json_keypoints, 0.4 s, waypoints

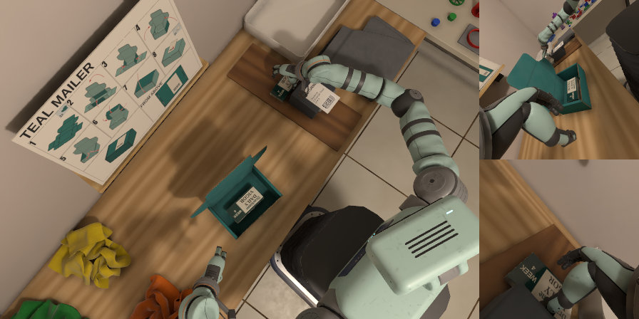R 640 -311 41, 0 0 -100, 99 15 0, 70, tips 12 -2 104, 18 80 105, 3 81 105. L 361 300 191, 0 1 -100, -51 86 1, 39, tips 13 -13 105, 17 -65 106, 4 -65 105. Base. Camera 379 201 1197, 15 -16 -98, -72 -69 0
{"right": {"points": [640.5, -310.9, 161.3, 595.9, -317.8, 41.3, 685.0, -304.4, 41.2], "thumb": [12.4, -2.5, 104.2], "index": [18.2, 80.1, 105.3], "middle": [3.4, 80.5, 105.4]}, "left": {"points": [360.7, 298.0, 311.4, 345.7, 325.4, 191.8, 375.8, 274.2, 191.0], "thumb": [12.6, -13.2, 104.5], "index": [17.5, -65.4, 105.5], "middle": [3.8, -64.9, 105.1]}, "base": [0.0, 0.0, 0.000]}

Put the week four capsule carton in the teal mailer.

{"right": {"points": [638.6, -313.3, 151.3, 593.8, -320.1, 31.4, 683.1, -306.8, 31.3], "thumb": [12.5, -2.5, 104.2], "index": [18.1, 80.2, 105.2], "middle": [3.5, 80.7, 105.4]}, "left": {"points": [360.3, 298.1, 311.4, 345.4, 325.9, 191.9, 375.4, 274.7, 191.0], "thumb": [12.7, -13.3, 104.5], "index": [17.4, -64.9, 105.5], "middle": [3.9, -64.5, 105.8]}}
